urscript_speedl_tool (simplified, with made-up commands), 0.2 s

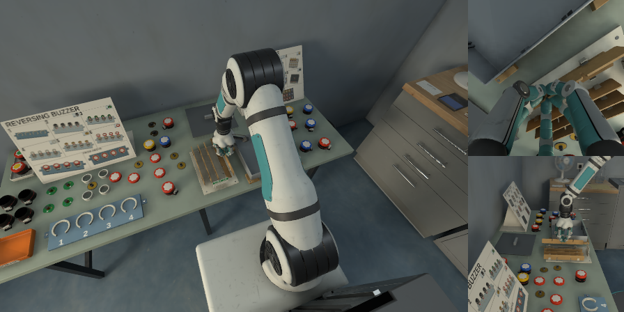R -42 827 611, 0 100 0, -93 0 -37, 9, tips 0 -11 146, 12 -5 146, 8 11 146, -8 11 146, -12 -5 146. Base. Camera 1687, 0 82 58, 100 0 0

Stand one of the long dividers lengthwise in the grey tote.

speedl(in_tool([0.005, -0.049, -0.161, 0.01, -0.01, 0.39]), a=5)
rq_move(255)
set_thumb([0.000, 0.000, 0.000])
set_index([0.000, 0.000, 0.000])
set_middle([0.000, 0.000, 0.000])
set_ring([0.000, 0.000, 0.000])
set_little([0.000, 0.000, 0.000])
set_base([0.000, 0.000, 0.00])
